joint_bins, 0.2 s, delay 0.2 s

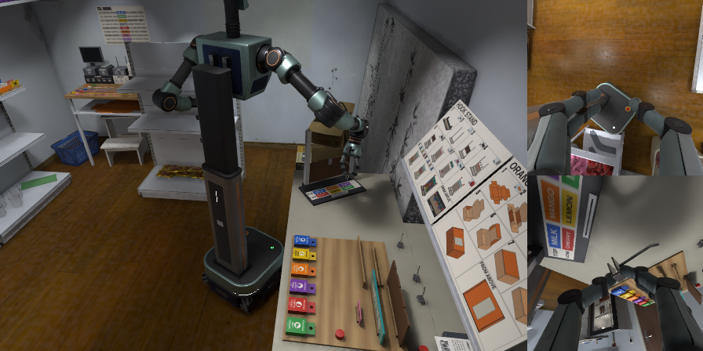R joints -28 61 91 57 -91 99, 185 -553 976, -48 -6 -88, -9 -99 12, 15, tips 0 -6 144, 12 14 145, -12 37 147. L joints -55 10 133 0 -99 -142, 52 292 971, -34 14 -93, 82 52 -22, 39, tips 0 29 146, 12 -28 146, -12 -28 147. Torso joints 942. Base. Camera -1131 -1109 1878, 65 53 -55, 62 -79 -3

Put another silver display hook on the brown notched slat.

135 117 146 134 111 190 1 128 128 128 128 128 128 128 128 128 128 128 128 128 128 128 80 128 128 128 128 128 128 128 128 128 128 128 128 128
